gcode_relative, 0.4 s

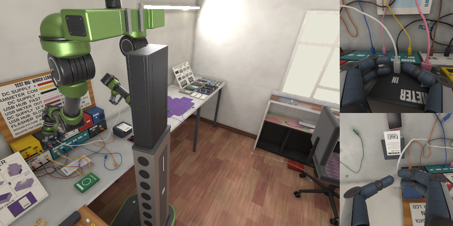R 340 -347 1101, 14 -7 -99, 25 97 -3, 9, tips 0 -13 128, 12 11 129, -12 14 131. L 585 30 938, -7 -18 -98, 37 91 -20, 22, tips 0 20 129, 12 -19 130, -12 -19 130. Base. Camera -456 709 1757, 28 -82 -50, -94 -33 2

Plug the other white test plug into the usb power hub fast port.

T1 G91 G1 X14.5 Y26.7 Z-12.1 A0.1 B0.0 C-0.5 S0.0
T2 G91 G1 X-11.8 Y3.4 Z9.0 A0.0 B0.0 C0.0 S24.9
T2 M100 (thumb) 0.0 -0.9 0.1
